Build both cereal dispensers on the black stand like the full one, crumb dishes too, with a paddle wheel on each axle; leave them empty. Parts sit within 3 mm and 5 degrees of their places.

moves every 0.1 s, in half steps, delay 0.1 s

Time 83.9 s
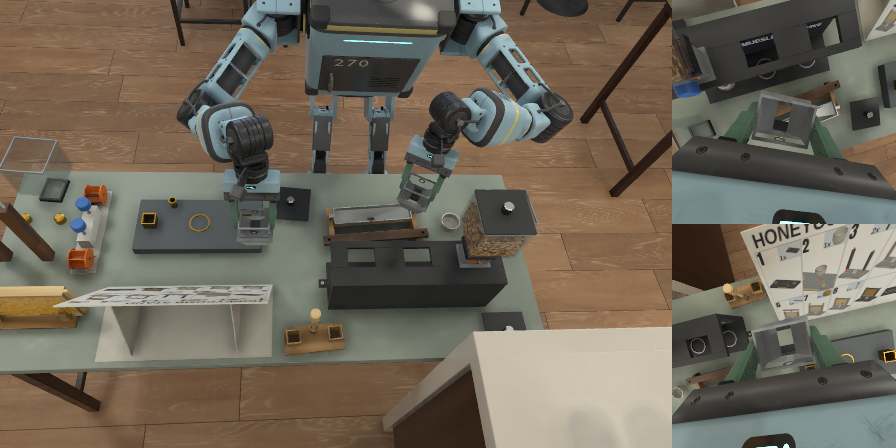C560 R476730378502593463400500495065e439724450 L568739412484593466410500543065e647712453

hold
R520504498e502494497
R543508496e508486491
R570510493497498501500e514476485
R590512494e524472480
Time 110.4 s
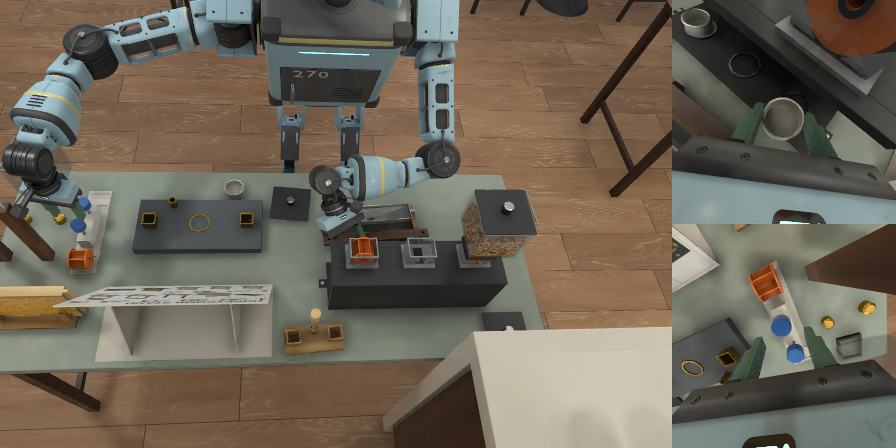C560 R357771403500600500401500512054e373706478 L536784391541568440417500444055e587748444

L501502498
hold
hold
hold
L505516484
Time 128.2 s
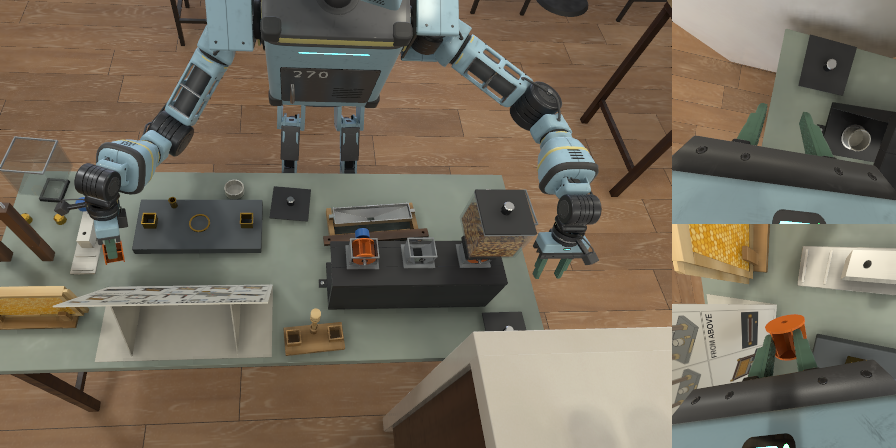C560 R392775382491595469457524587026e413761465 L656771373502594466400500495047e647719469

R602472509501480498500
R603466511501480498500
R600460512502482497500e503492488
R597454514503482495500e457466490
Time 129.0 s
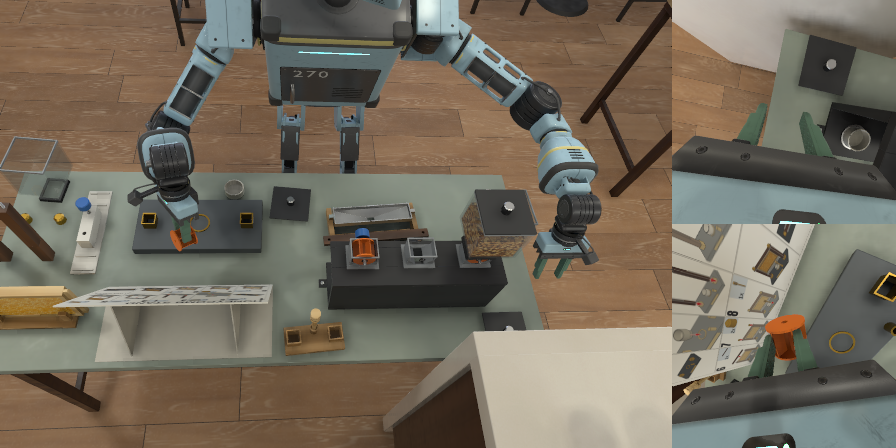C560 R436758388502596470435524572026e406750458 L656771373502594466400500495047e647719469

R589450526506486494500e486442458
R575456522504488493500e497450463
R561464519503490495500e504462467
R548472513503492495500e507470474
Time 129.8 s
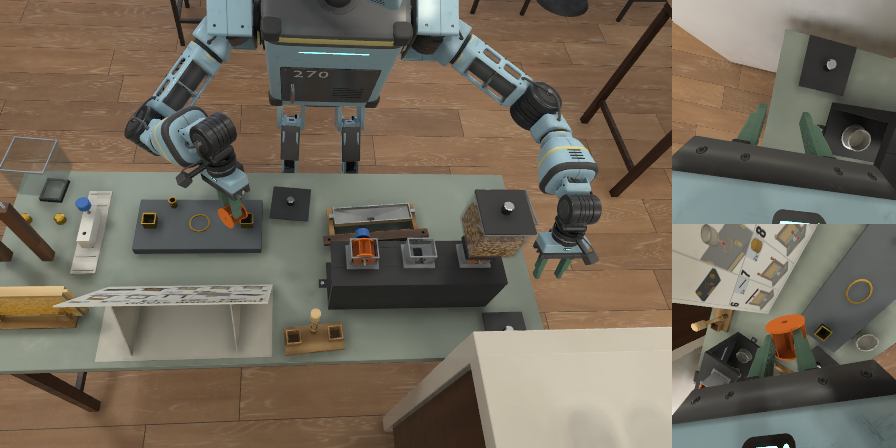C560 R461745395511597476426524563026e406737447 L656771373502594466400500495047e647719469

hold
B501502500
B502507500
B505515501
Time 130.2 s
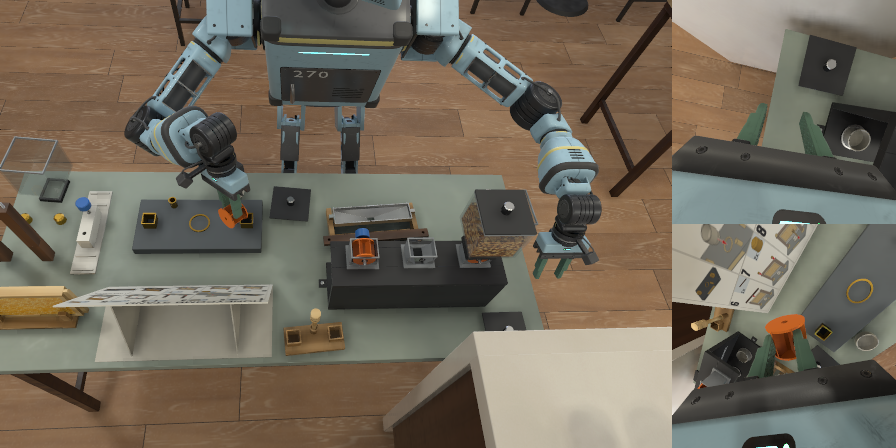C560 R462745395511596476426524563026e407737447 L657770373502594466400500495047e648719468

B508522501
B510527501
B511530501
B511531501
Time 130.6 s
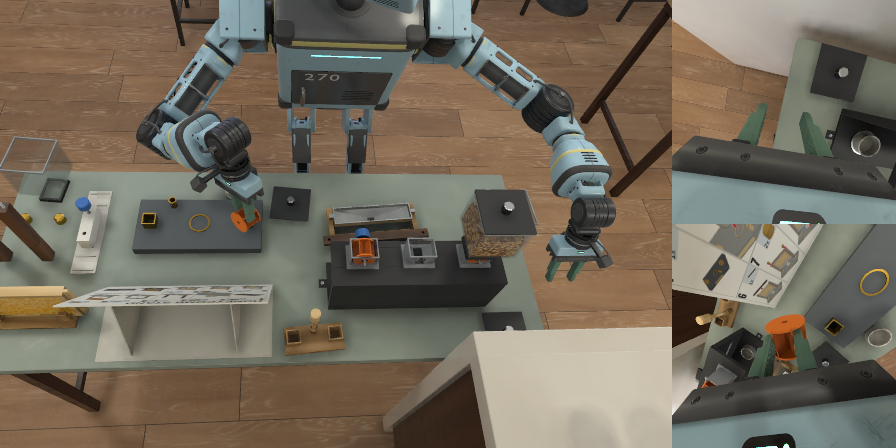C560 R473745392511596476426524563026e418737443 L668771371502594466400500495047e660719465

B511530501
B510528501
B509523500
B506517500
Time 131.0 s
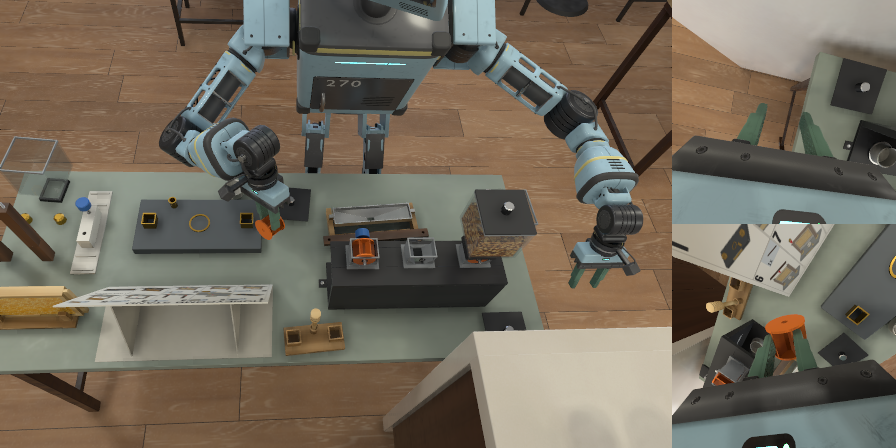C560 R487745387511597476426524563026e431737439 L682771367502594466400500495047e672719462

B503510500
hold
hold
hold
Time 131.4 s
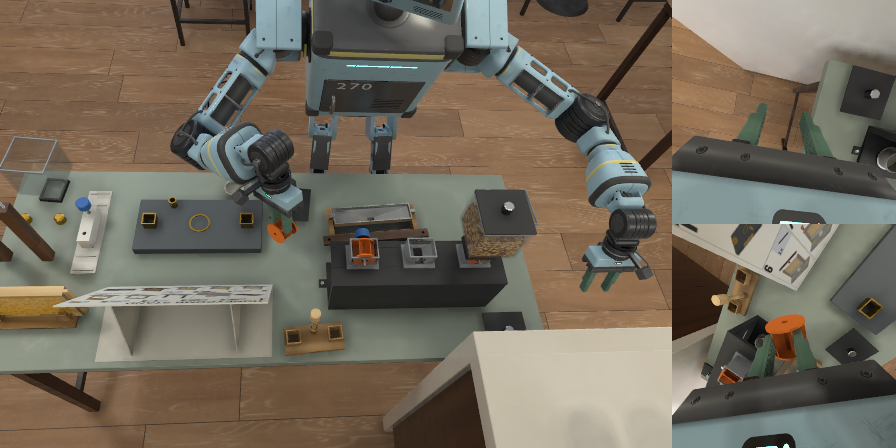C560 R490745387511596476426524563026e434737438 L685771366502594466400500495047e675719461

hold
hold
hold
hold
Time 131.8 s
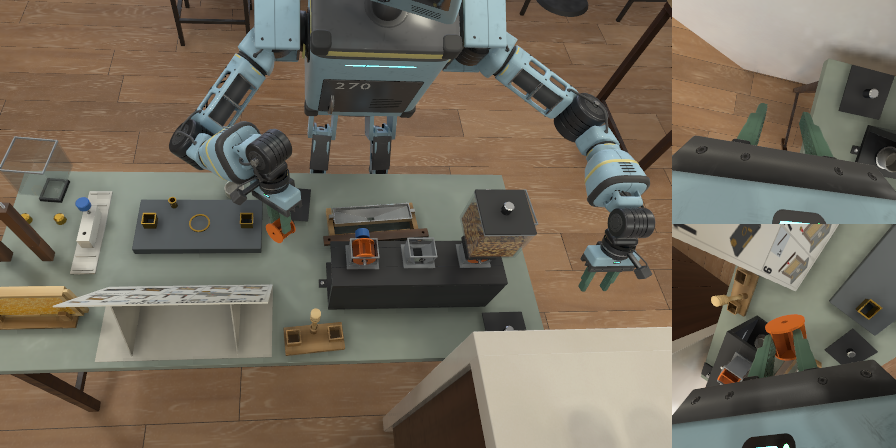C560 R490745387511596476426524563026e434737438 L685771366502594466400500495047e675719461

R519492500500496500500e505486489 L482504491500506500500
R541480502500490500500e510470476 L460510481500512500500
R567470501499482502500e519452460 L437518469500520500500
R586464501497478501500e527438451 L420524463500526500500
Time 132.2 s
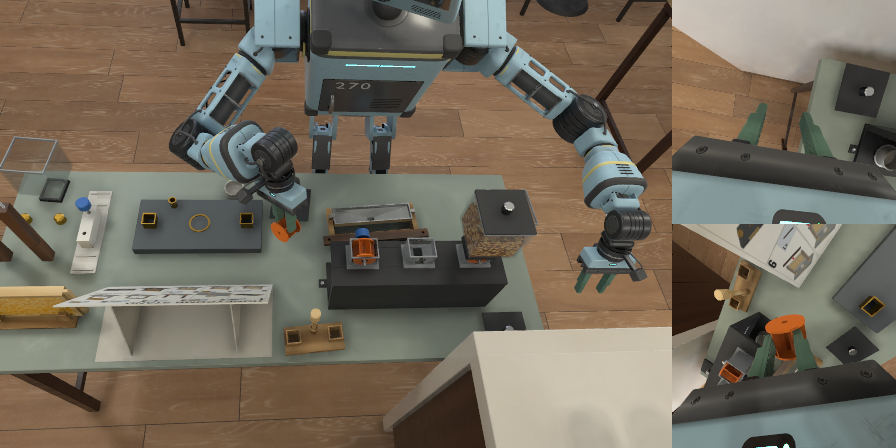C560 R496742387512596477423524559026e436731433 L679772363500594466400500501047e672720458

R595460502498476499500e536428449 L408526458500528500500
R595462502498474499500e541426455 L408526458500528500500
R599468499497472501500e548426459 L408526458500528500500
R602474499497474501500e555430463 L410530459499528502500
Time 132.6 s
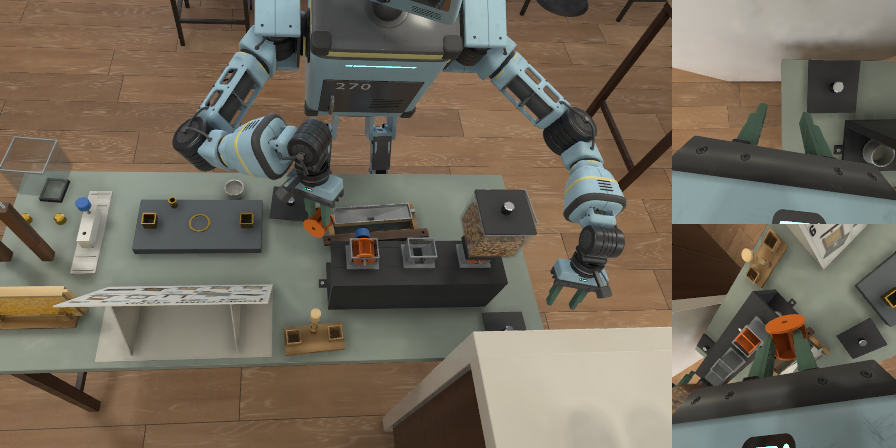C560 R517734387515596478412524542026e445714422 L659778354493594467403501523047e663724448

R603482497498474499500e566452468 L415532462501528503500
R604488495496472500500e578476472 L425532466502526501500
R603496493496472500500e585488477 L443526475500518500500
R603500493496474500500 L461518483498512499500
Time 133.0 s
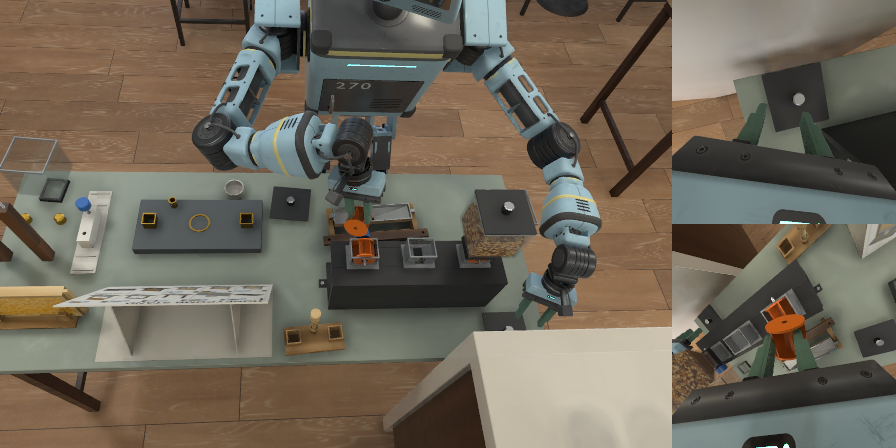C560 R539730385519596479405523523026e462707415 L641785347485594469409499542047e652727440

R602504494496474500500 L484508492
R604510495496474500500 L495502497500502500500
R596514493496474500500
R586518494496476500500
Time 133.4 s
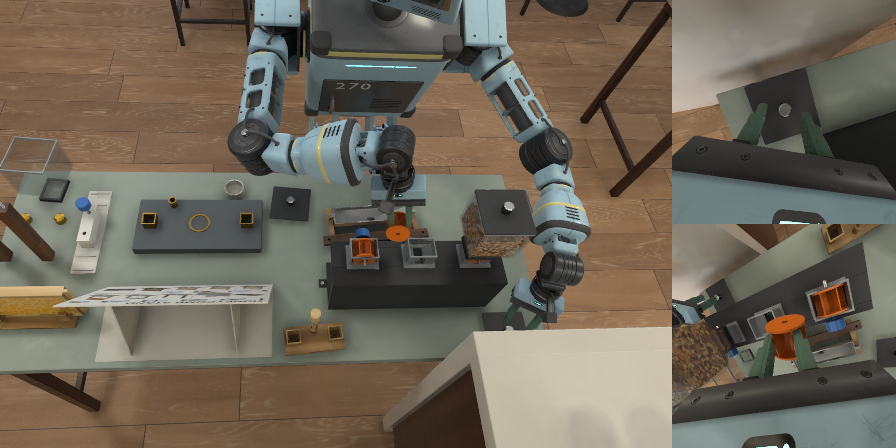C560 R562732384522596481403523503026e481706413 L637787345485594469411500545047e650727438

R564516495497484498500
R539510498497490498500
R517506499498494499500
R508504498
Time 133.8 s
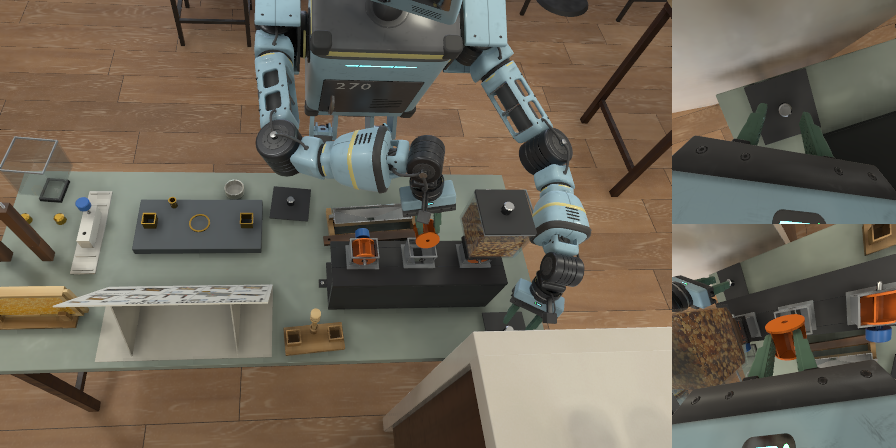C560 R574735383525595481403524491026e490706414 L637787345485594470411500545047e650727438

hold
hold
hold
R495512497497500501500
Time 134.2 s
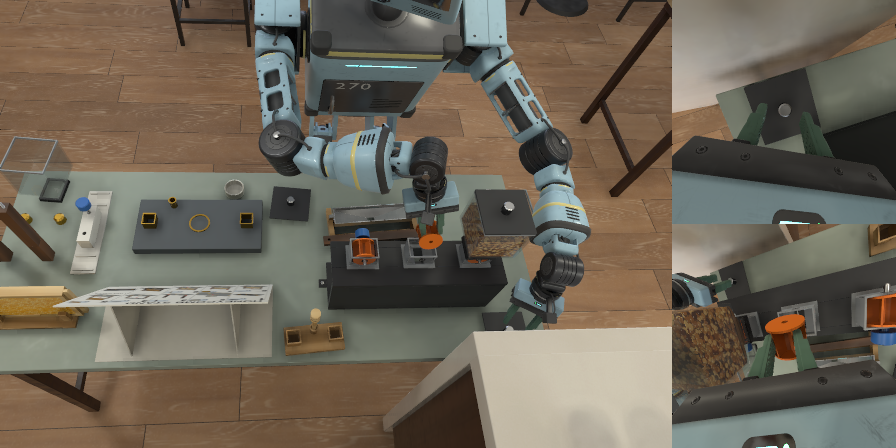C560 R575735382525595481403524490026e490706414 L637787345485594470411500545047e650727438

R491524495496500500500e484508500
R495524497
R497520501
R500520504
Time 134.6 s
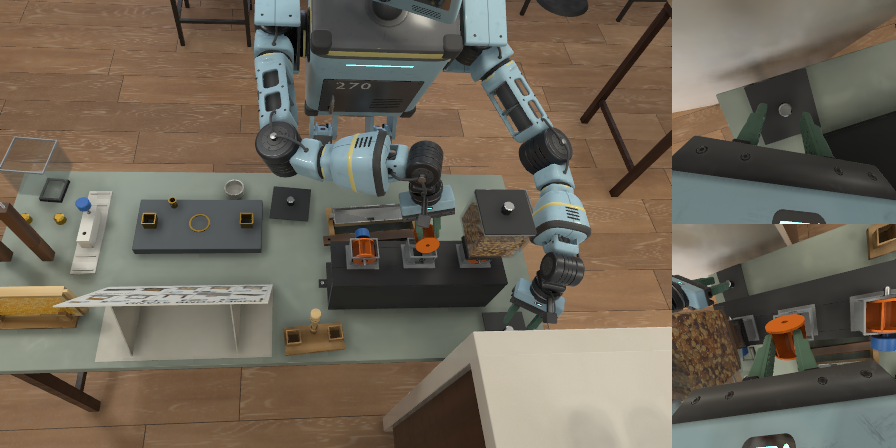C560 R574740382525595479403524490026e488709414 L637787345485594469411500545047e650727438

R501516503
R501514503
R499514502504500500500
R499514497512498500500
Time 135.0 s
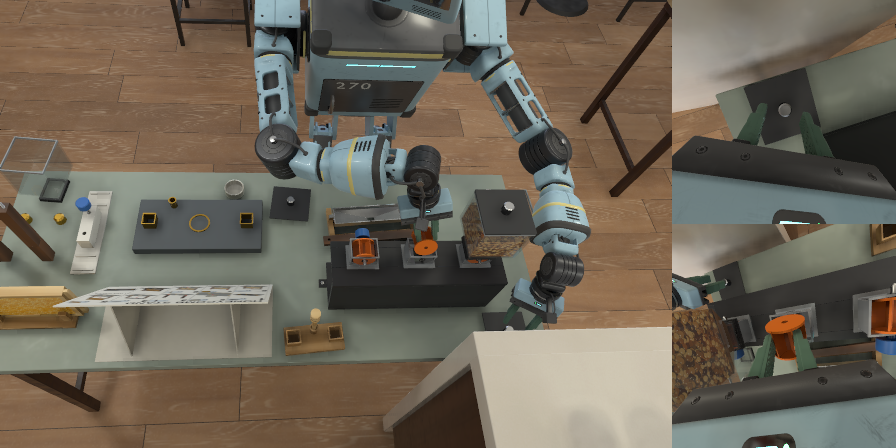C560 R574743382525595480403524490026e488711414 L637787345485594470411500545047e650727438

R501512494516498500500
R500506496512500500500
hold
R500500500
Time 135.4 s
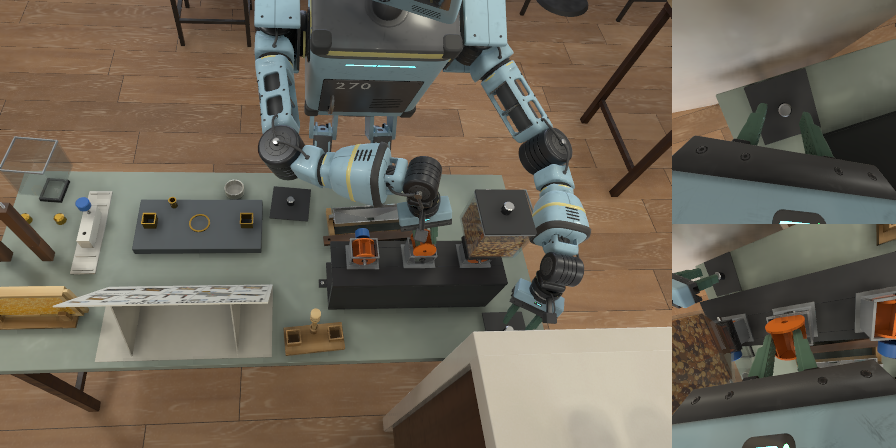C560 R574745381525596488403524492026e489711415 L637787345485594470411500545047e650727438

hold
R500502500502500501500
R500510496512500503500
R501518494522500502500
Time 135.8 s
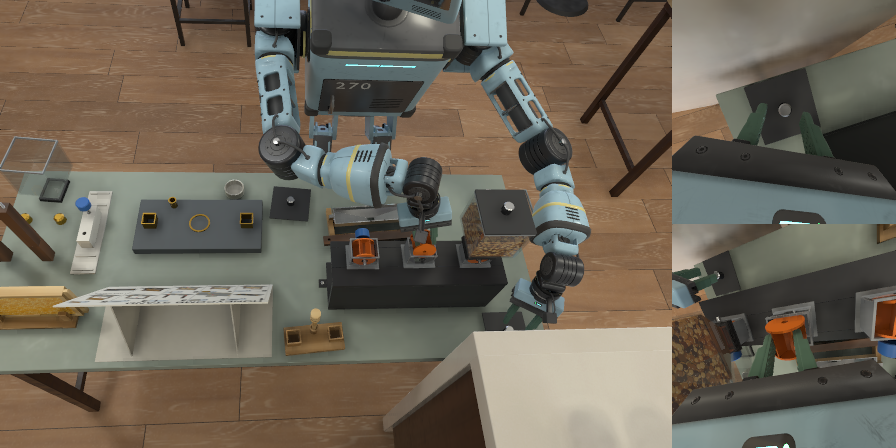C560 R574746381524597492403524492026e491711415 L637787345485594469411500545047e650727438

R500526496516500500500
R499528497
R500526500
R500518500500500500510
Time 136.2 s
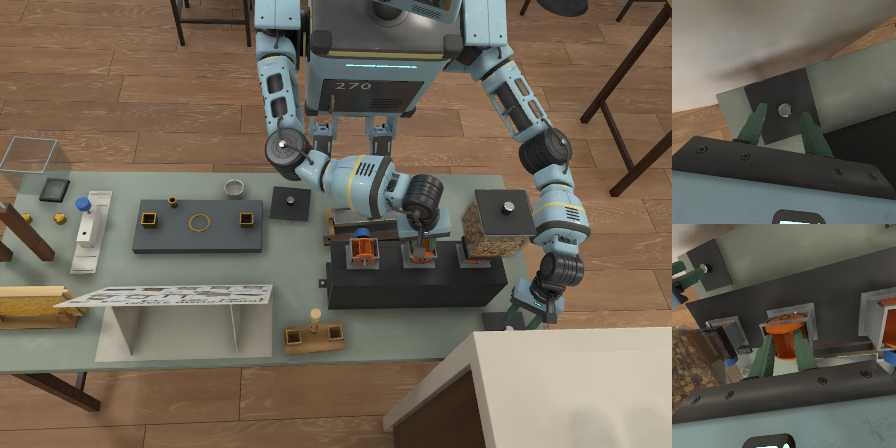C560 R574752380524597499403524494026e493714416 L637787345485594470411500545047e650727438

R500508500500500500508
hold
hold
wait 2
R496480500
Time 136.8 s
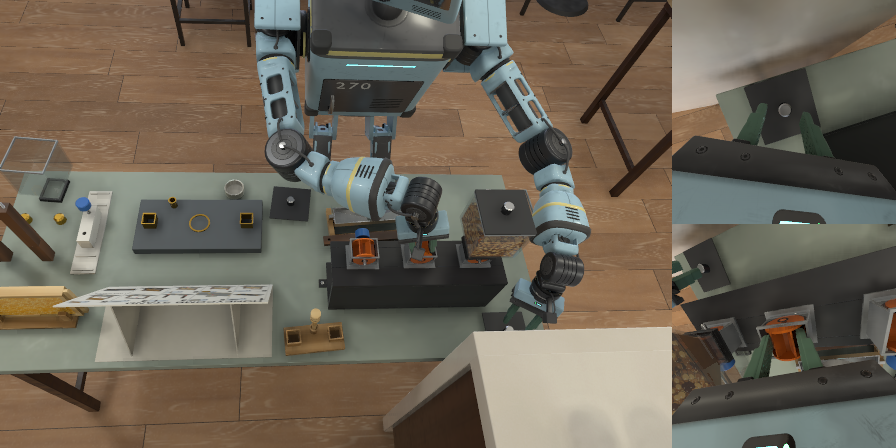C560 R574753380524597499403524494034e493715416 L637787345485594470411500545047e650727438

R484460500
R458446503502498501500
R431446505501498503500e442474488
R411460507500498504500
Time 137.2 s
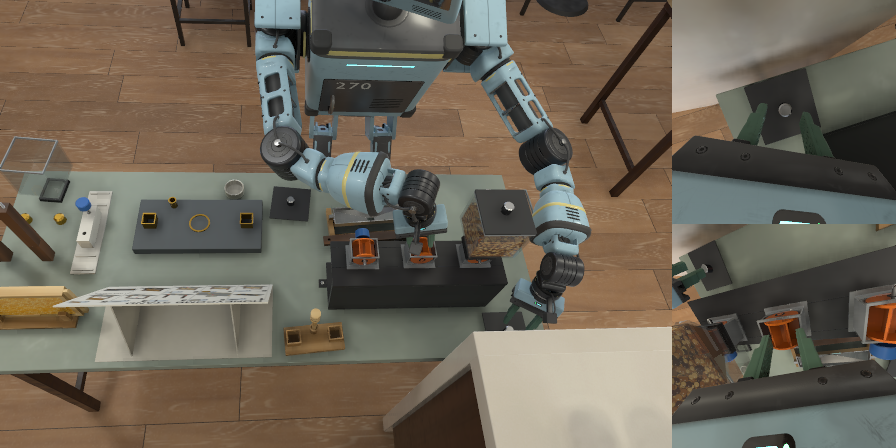C560 R568744381524597500403523494034e485710414 L638787345485594469411500545047e650727438

R397478507501496505500
R392496509502496504500
R392506512502496504500
R392512512
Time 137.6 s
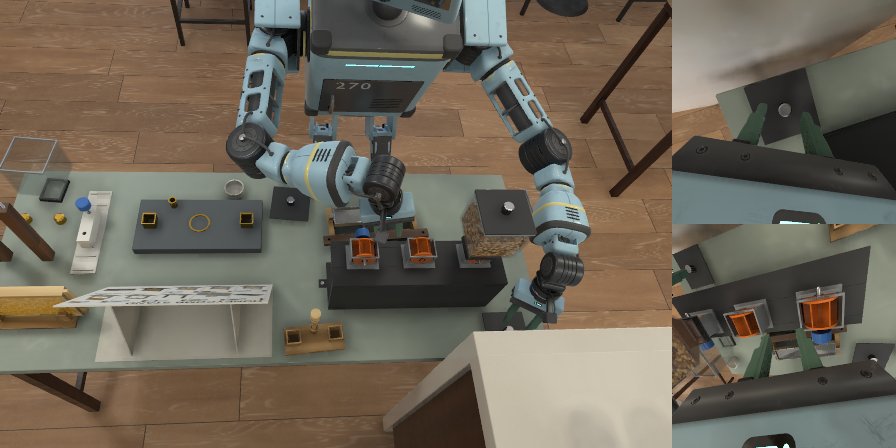C560 R545740383521598500403521491034e465712415 L637787345485594470411500545047e650727438

R393514510502498504500e409510522
R392516509501496505500e411506527
R394518508501496505500e415508532
R393520510e418508539
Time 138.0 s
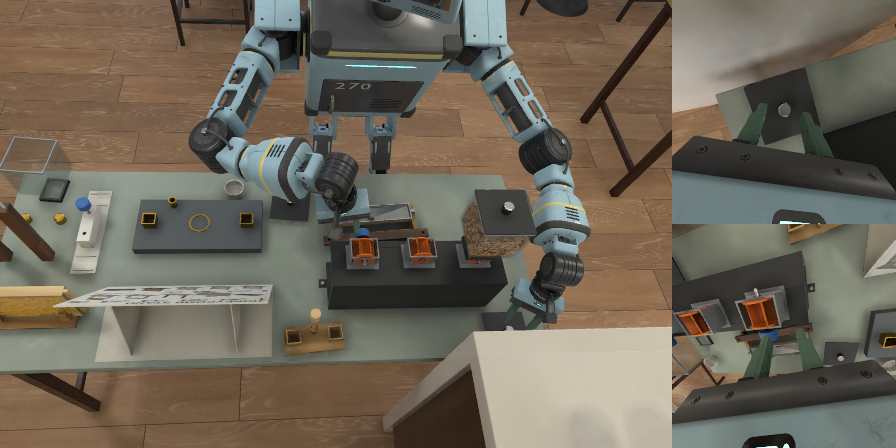C560 R521743386518598501402518489034e445714422 L637787345485594470411500545047e650727438

R394520508501498503500e419506544
R394520508501498505500
R396520509501498505503
R395516506501498503500
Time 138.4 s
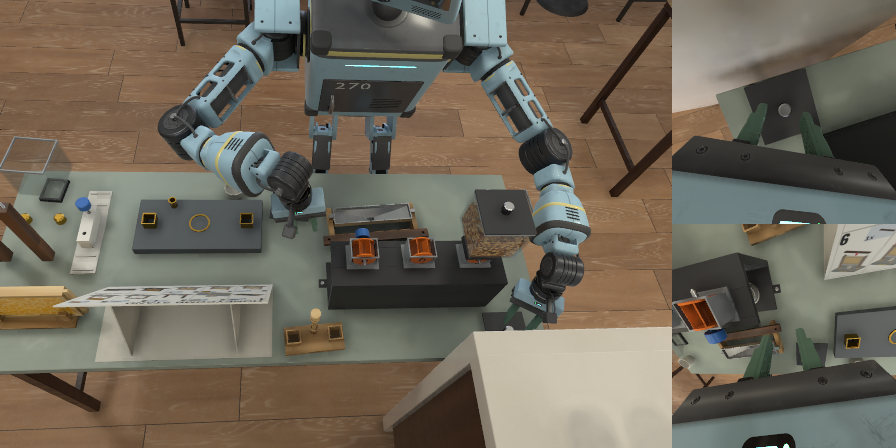C560 R498748388515599503402515488034e428715433 L637787345485594470411500545047e650727438

R394516505501498503506
R393518507501498505500
R394516508501498505500
R394516508501496503500
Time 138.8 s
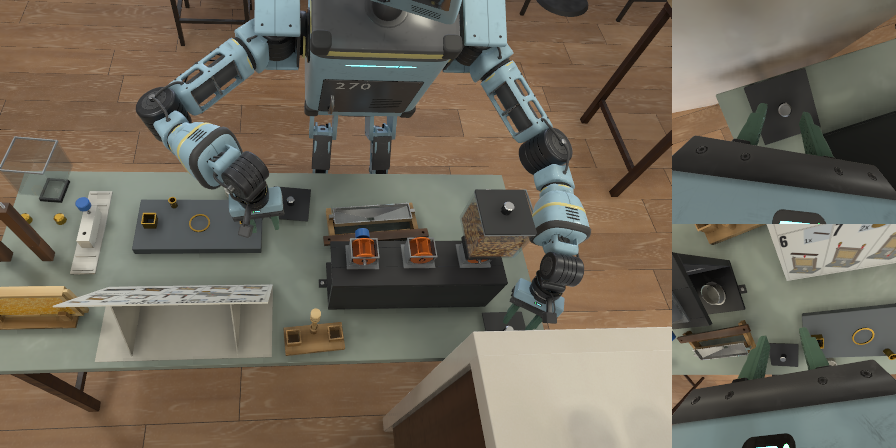C560 R474752390513599503402513486043e415714446 L637787345485594469411500545047e650727438

R393514507501496503508e454480556
R394512505500498504500
R393512507501498505503
R393512507
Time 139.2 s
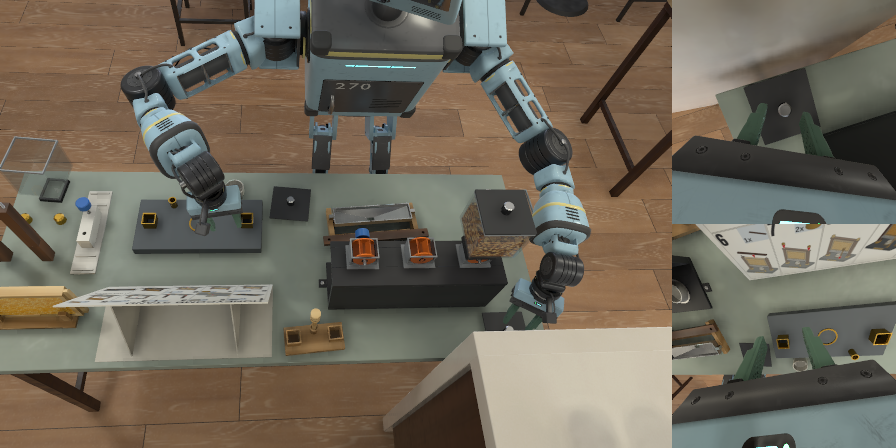C560 R451755392510599504402511484054e406711458 L637787345485594470411500545047e650727438

R392512509501498503500
R393512510500498504500
R394512513500498504500
R394510513500498504500
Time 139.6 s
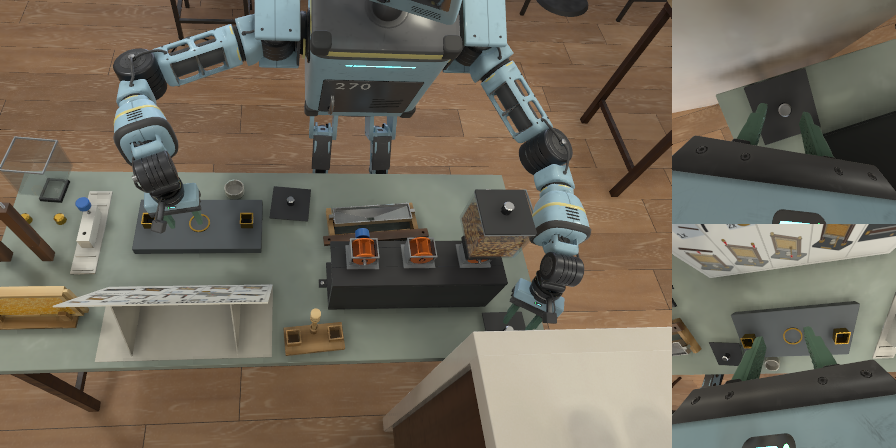C560 R427758394508600505402509483054e402708467 L637787345485594469411500545047e650727438

R396512514500498504500
R396514516500498504500
R396514521500498504500
R397514524500498504500
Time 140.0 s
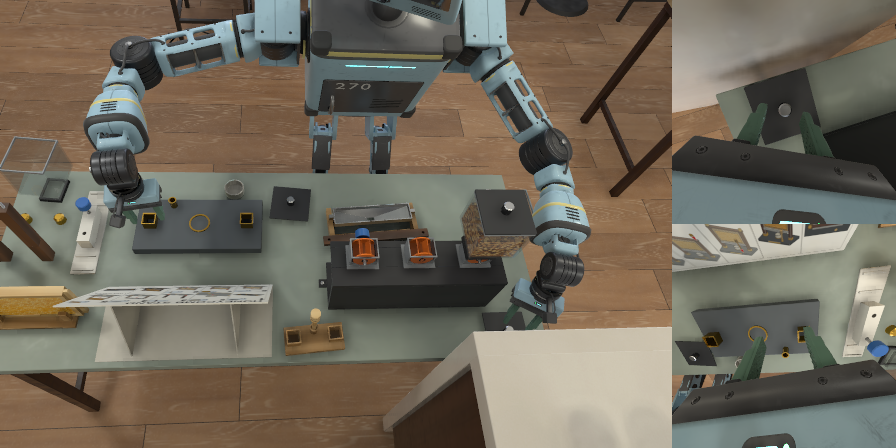C560 R403761398505600505402506481054e399706474 L637787345485594469411500545047e650727438

R398516525500498504500
R400520530500498504500
R401520536498498503500
R403520539496498502500
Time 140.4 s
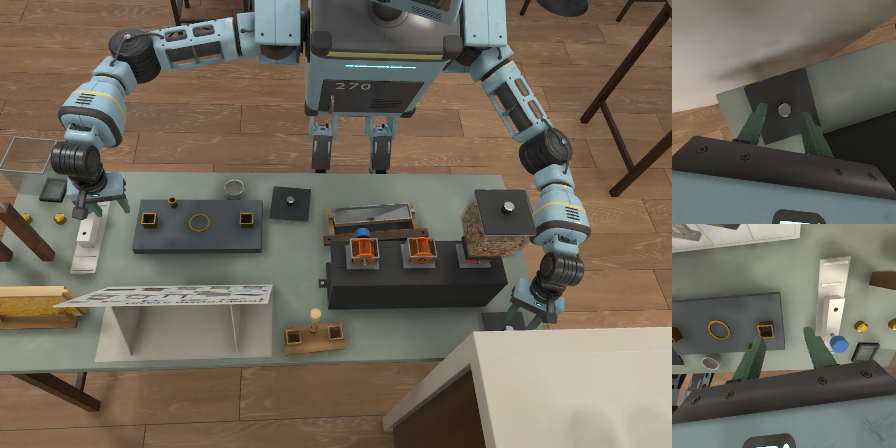C560 R381765405502600505402503479054e398705478 L637787345485594470411500545047e650727438

R408522543496498502500
R423520542496498502500
R439516538496498502500
R455512531496498502500
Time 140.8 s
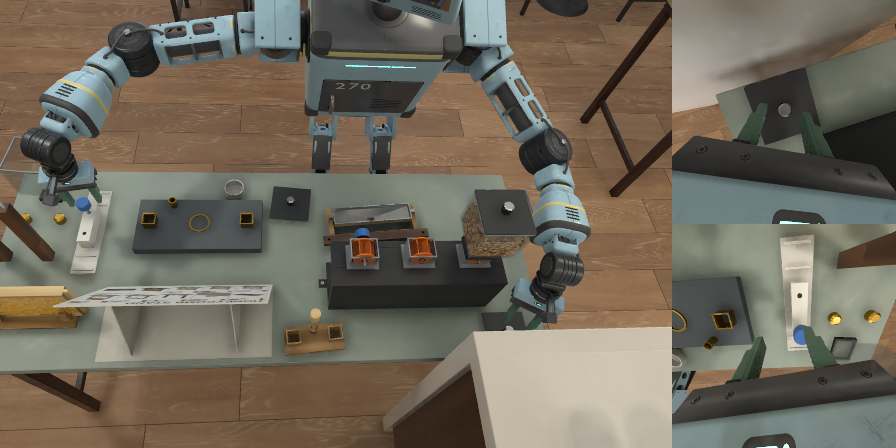C560 R362769414501600502403502478054e398703481 L637787345485594470411500545047e650727438

R468510522
R483506513499500502500
hold
hold
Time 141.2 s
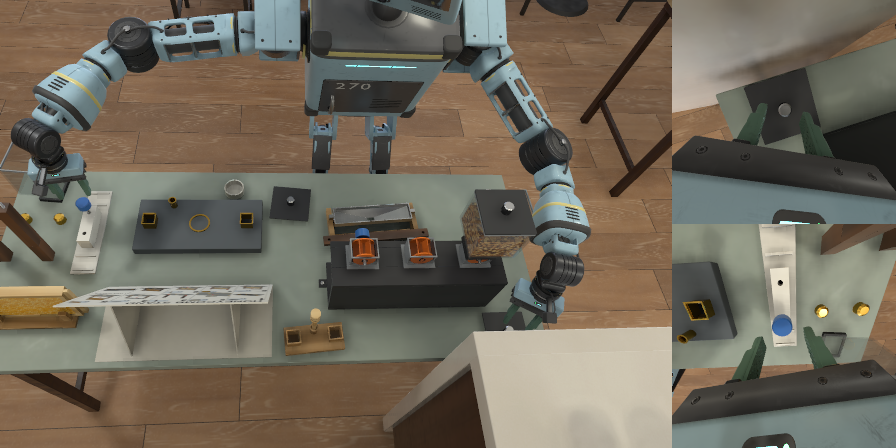C560 R356771419500600500403500477054e397702483 L637787345485594470411500545047e650727438

hold
R503518499
R504536498
R505546496
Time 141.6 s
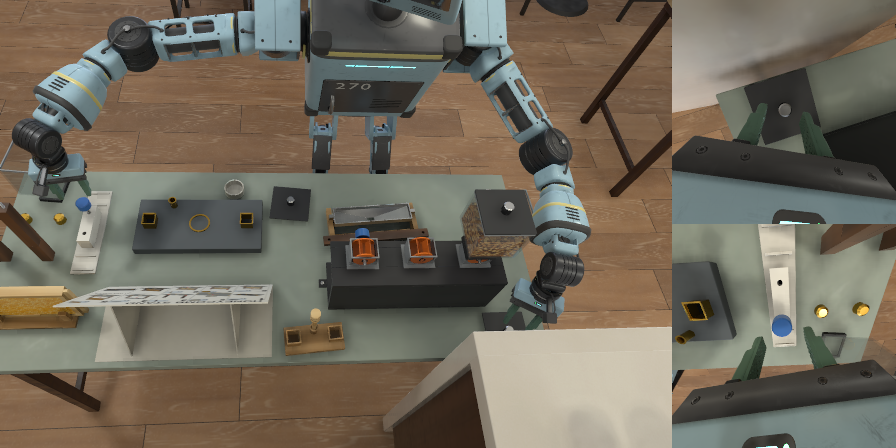C560 R357774419500600500403500477054e397704482 L637787345485594469411500545047e650727438

R505546496
R501540498
R500532500
R500518500
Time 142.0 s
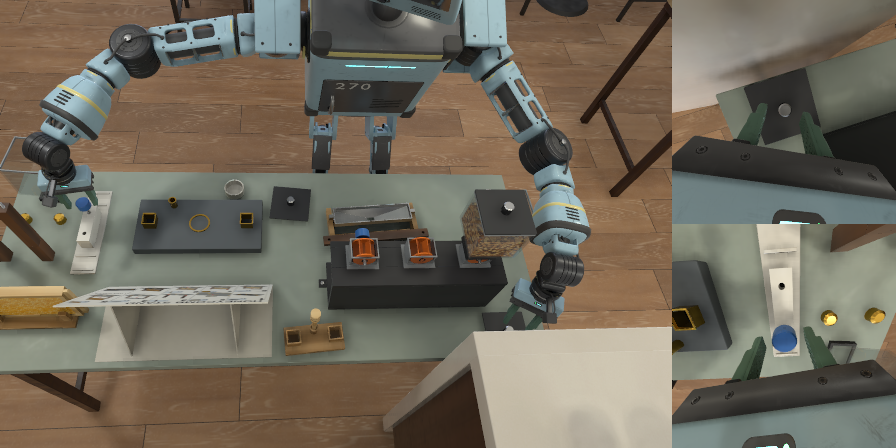C560 R357783418500600500403500477054e398707480 L637787345485594470411500545047e650727438

hold
hold
hold
R500500500500500500460
R500500500500500500460
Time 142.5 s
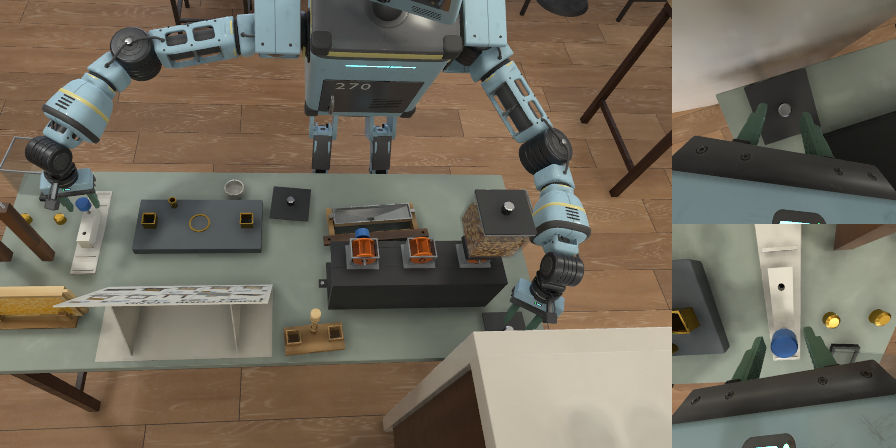C560 R357785418500600500403500477053e398707480 L637787345485594470411500545047e650727438

R500500500500500500460
R500500500500500500462
hold
hold
R500488500
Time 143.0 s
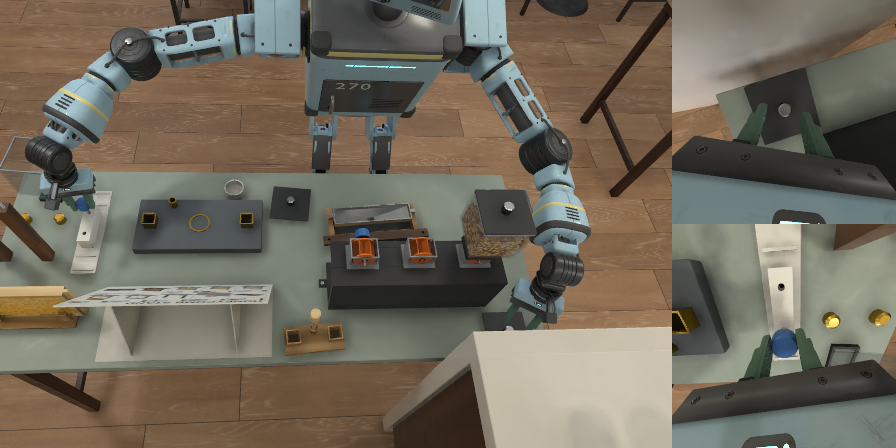C560 R357785418500600500403500477032e398707480 L637787345485594470411500545047e650727438

R500468500
R500450500
R502436501
R515434491498500499500
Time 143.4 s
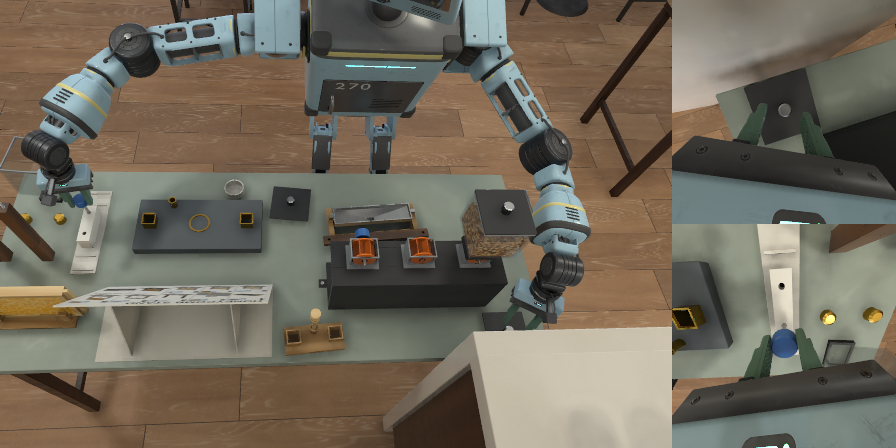C560 R357777418500600500403500477032e397704482 L637787345485594470411500545047e650727438

R542438474496498495500
R567448459495498492500
R584460455494498491500
R593472458492498490500
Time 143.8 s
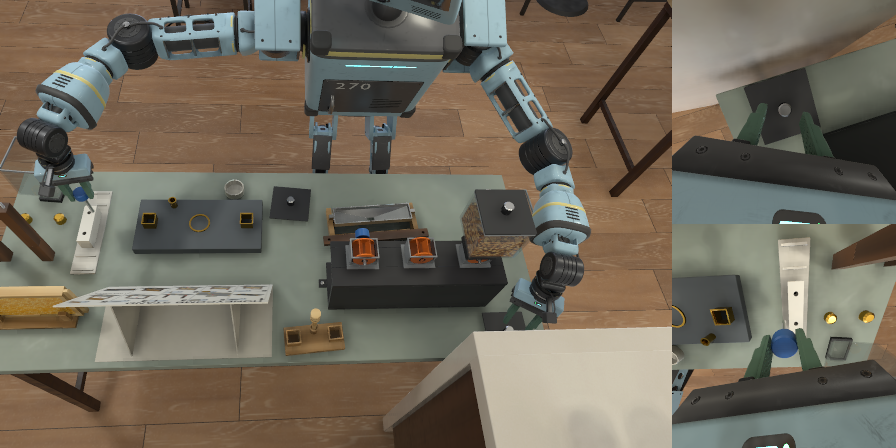C560 R368764411503600497403503476032e397701484 L637787345485594470411500545047e650727438

R600480463491498492500
R601488468491498492500
R605494470490498489500
R606500476490500489500
